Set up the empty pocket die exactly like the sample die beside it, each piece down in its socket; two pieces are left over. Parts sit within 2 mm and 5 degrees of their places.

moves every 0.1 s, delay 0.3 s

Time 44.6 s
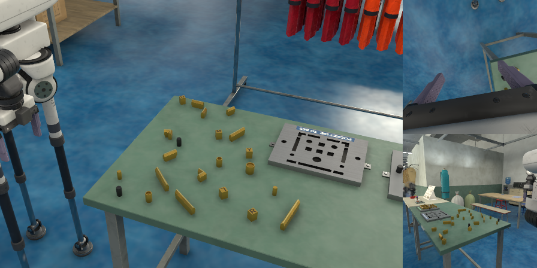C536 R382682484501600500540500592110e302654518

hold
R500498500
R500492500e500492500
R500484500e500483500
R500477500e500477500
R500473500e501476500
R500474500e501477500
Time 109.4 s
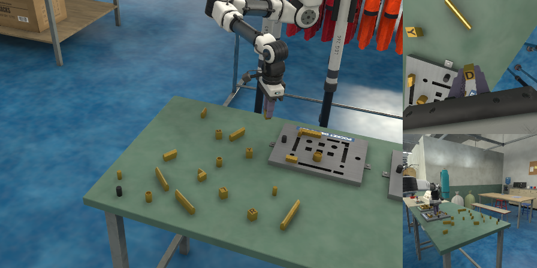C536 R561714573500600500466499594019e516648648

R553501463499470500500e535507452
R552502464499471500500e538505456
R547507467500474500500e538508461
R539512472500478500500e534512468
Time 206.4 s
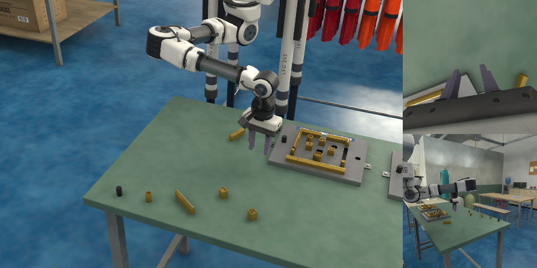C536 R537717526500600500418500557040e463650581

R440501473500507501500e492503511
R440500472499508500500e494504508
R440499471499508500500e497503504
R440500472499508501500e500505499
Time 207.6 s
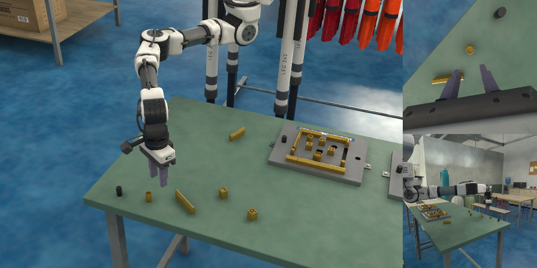C536 R465720492500600500439500580040e461657582

R500503499500500500500
hold
hold
R500507501
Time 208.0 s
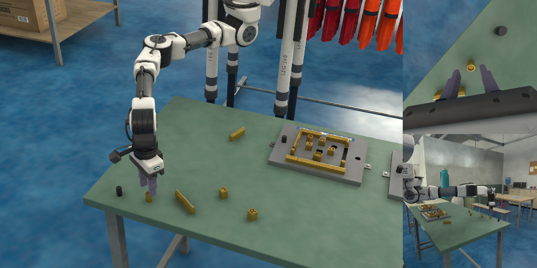C536 R461725490500600500441500581040e462659581

R499514502
R499517501
R500515500500500500460
R500510500
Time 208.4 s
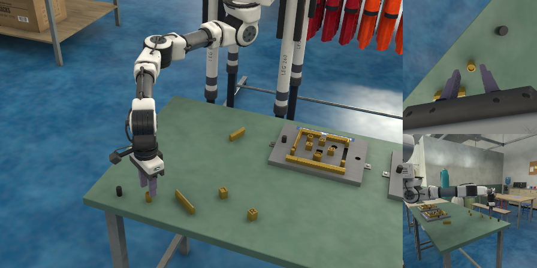C536 R461727490500600500441500581040e462660581

R500504500
R500501500
hold
hold
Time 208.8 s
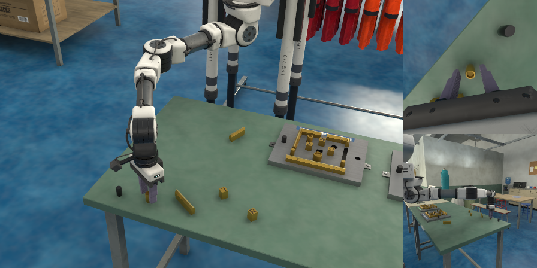C536 R461732490500600500441500581040e462663581

hold
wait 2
R500493500
R501485501
R505473503
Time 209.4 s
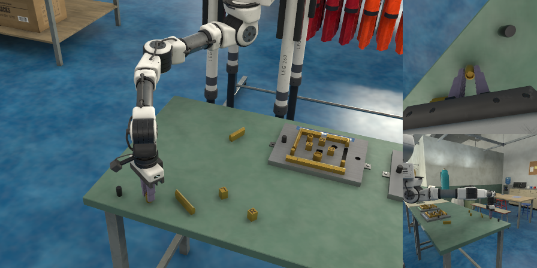C536 R461732490500600500441500581019e462663581

R513466506e496478505
R531466512
R549473520
R559485524
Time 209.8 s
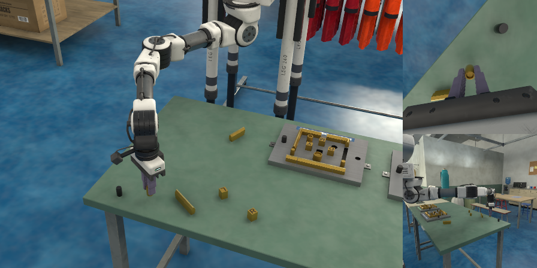C536 R463722492500600500441500581019e460657583

R562494525501499499500e496490508
R564499526e499492503
R564500527e502494498
R565500527e505494494
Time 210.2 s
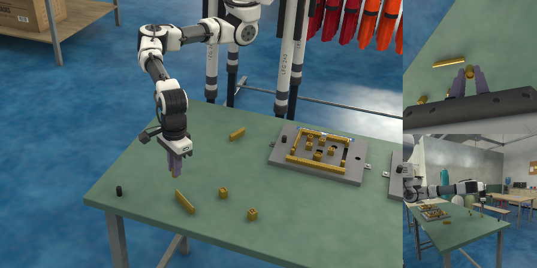C536 R486714501500600499441500580019e457651588

R564500526
R565500526500499500500
R565501526e514497482
R564500526e519495478
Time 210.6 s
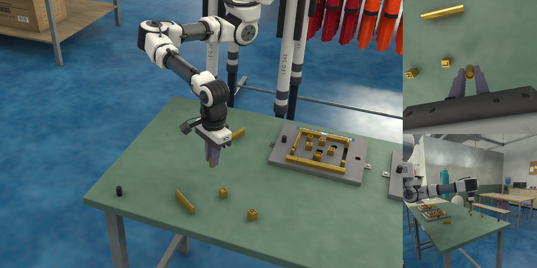C536 R513714513500600500440500580019e459648586

R564500526501499499500e521498476
R564500526e526498473
R563500525e530496472
R563500525
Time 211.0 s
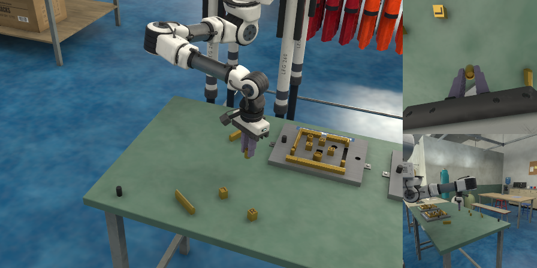C536 R541714524500600500439500579019e467647577

R564500526
R564500525500499500500e543498471
R563500525e550497472
R563500525e551499475
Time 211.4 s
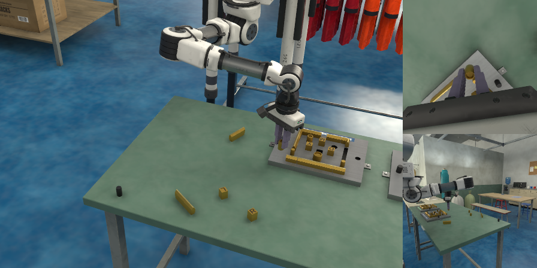C536 R568714536500600500439500579019e482646564

R562502525499499499500e555502478
R556507523e551503483
R548513520
R533519513
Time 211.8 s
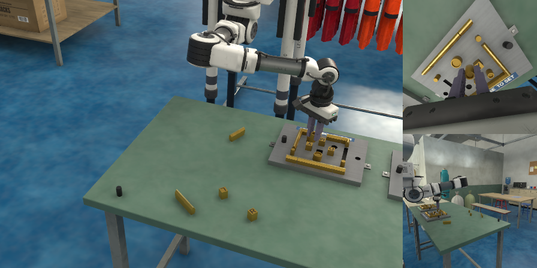C536 R595715547500600500438500578019e505646554

R519523507
R507520503
R502513501
hold
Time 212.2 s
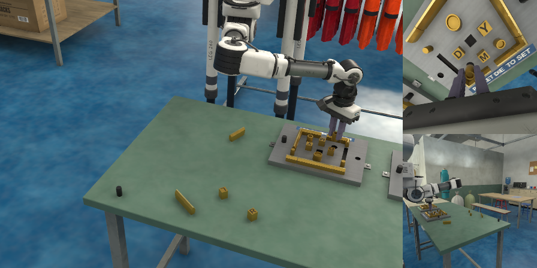C536 R610722553500600500438500578019e520650549

hold
hold
hold
R499500500
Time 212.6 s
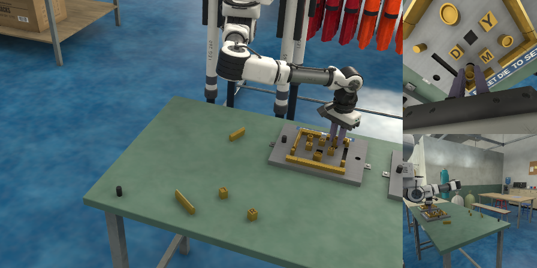C536 R610726554500600499438501578019e520652549

R499501500
R500502500
R500503500
R500504500e501499500
R500505500e501499500
R500505500
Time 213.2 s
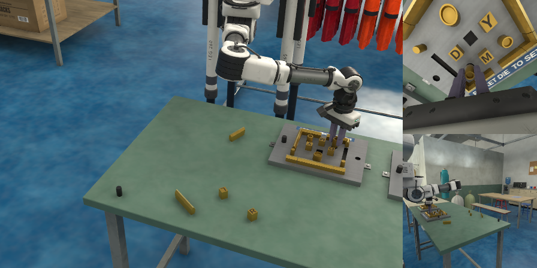C536 R610726554500600499438501578019e520653549

R500505500
R500505500
hold
hold
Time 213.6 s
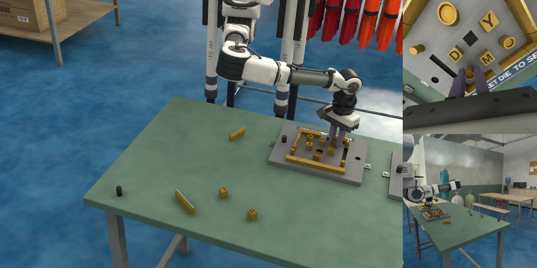C536 R610728554500600499438501578019e520653549

R500501500501500500510
R500501500501500500507
hold
hold
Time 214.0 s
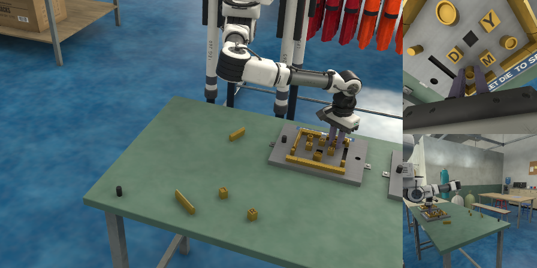C536 R610729554500600500438500578019e520653549

hold
hold
hold
hold
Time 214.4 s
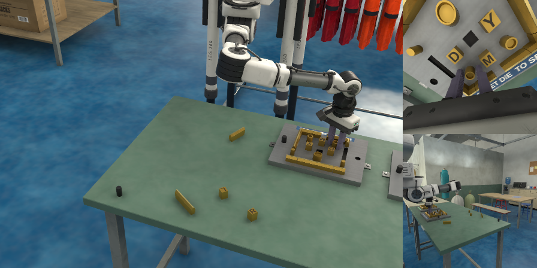C536 R610729554500600500438500578026e520654549

R500492500
R498484499500501500506
R489477494500504500500
R478475488500508500500e477483506
R462480480500515500500e464485510
R449488473500520500500e451490515
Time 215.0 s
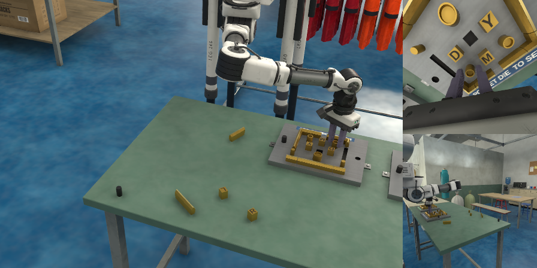C536 R610725553501600500439500579026e518651550

R442496470500522500500e450496518
R442498468500522501500e452496520
R442499469500522501500e455497522
R442500469500522500500e460498523
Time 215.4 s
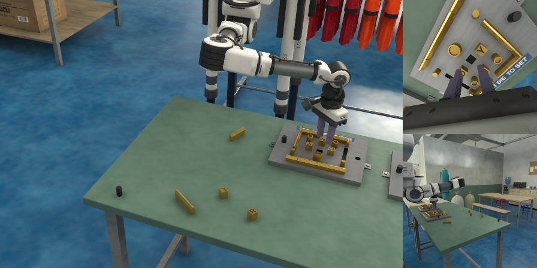C536 R592718544501600500459500591032e499646555

R442501469500522500500e464499523
R442500469500523501500e469499522
R442500469500523501500e473500521
R442500468500522500500e476500520
